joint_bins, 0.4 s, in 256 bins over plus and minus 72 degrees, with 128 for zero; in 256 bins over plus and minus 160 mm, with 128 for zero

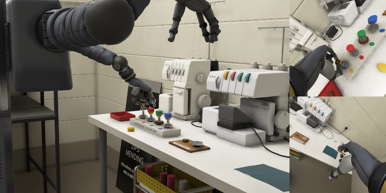R joints 92 91 -52 129 92 -92 39, 380 -362 1138, 0 0 -100, 100 0 0, 96, tips 15 -12 123, 21 106 124, 4 106 125, -13 107 122, -28 104 102. L joints 89 67 -113 102 64 -33 32, 554 322 828, 0 0 -100, -95 31 0, 8, tips 18 -31 106, 18 -62 108, 7 -45 64, -10 -42 58, -22 -41 52. Torso joints 657. Base. Camera -169 -1252 1134, 42 90 -15, 91 -42 1

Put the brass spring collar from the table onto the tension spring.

128 128 128 128 128 128 128 255 128 128 128 128 128 128 128 128 128 128 128 128 128 128 128 127 127 128 126 127 129 128 0 128 128 128 128 128 128 128 128 128 128 128 128 128 128 128 128 128 128 128
